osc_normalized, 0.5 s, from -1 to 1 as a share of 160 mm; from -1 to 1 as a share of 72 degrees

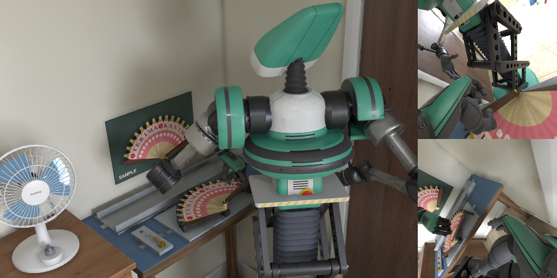R 181 -84 108, -17 96 -23, 85 2 -53, 96, tips 15 -12 123, 21 106 124, 4 106 125, -13 107 122, -28 104 102. L 254 179 89, -3 2 -100, 62 78 0, 18, tips 17 -24 106, 17 -70 108, 6 -44 74, -10 -40 66, -21 -39 60. Base. Camera -1293 284 1015, 91 -1 -42, -4 -100 -6

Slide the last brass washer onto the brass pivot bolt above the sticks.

[-0.001, 0.001, 0.000, 0.000, 0.000, 0.000, -1.00, 0.000, 0.000, 0.000, 0.000, 0.000, 0.000, 0.000, 0.000, 0.000, 0.000, 0.000, 0.000, 0.000, 0.000, 0.000, -0.001, 0.001, 0.000, 0.000, 0.000, 0.000, 0.63, 0.000, 0.000, 0.000, 0.000, 0.000, 0.000, 0.000, 0.000, 0.000, 0.000, 0.000, 0.000, 0.000, 0.000, 0.000, -0.499, -0.008, 0.089]
